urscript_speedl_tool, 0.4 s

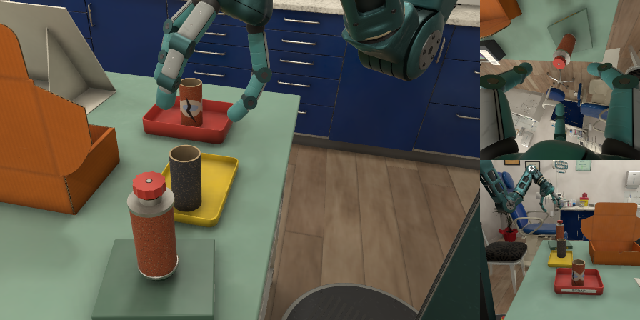R -49 183 405, -37 90 -23, 63 7 -77, 100, tips 0 -58 153, 50 29 153, -50 29 153. Base. Camera 1320, 2 56 83, 100 -4 0

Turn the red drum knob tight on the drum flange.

halt
